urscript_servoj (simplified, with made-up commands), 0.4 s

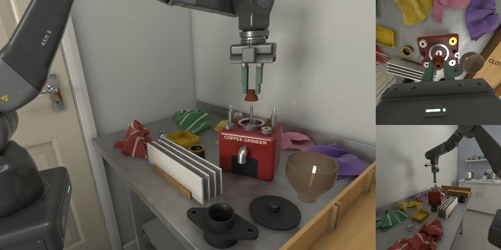R joints -4 48 52 0 80 -36, 695 -22 249, 0 0 -100, 64 -77 0, 23. Torso joints 460. Base. Camera 306 -564 396, 31 88 -35, 93 -36 -7
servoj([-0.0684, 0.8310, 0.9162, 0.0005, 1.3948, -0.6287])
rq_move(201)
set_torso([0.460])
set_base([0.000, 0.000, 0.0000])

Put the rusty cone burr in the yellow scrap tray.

servoj([-0.1437, 0.7695, 0.9735, 0.0005, 1.4000, -0.5537])
rq_move(225)
